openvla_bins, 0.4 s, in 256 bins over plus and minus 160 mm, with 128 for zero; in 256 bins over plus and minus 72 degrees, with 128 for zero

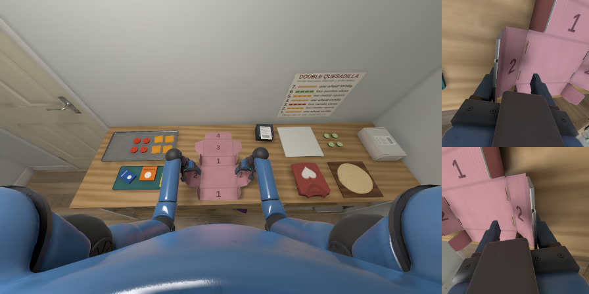R 130 154 896, -29 53 80, 96 14 25, 66. L -166 158 894, 28 52 81, 96 -16 -23, 67. Base. Head 0 57. Camera 909, 0 -54 -84

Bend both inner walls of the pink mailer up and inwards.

96 122 118 128 137 122 178 161 121 118 128 119 134 180 128 128 128 128 128
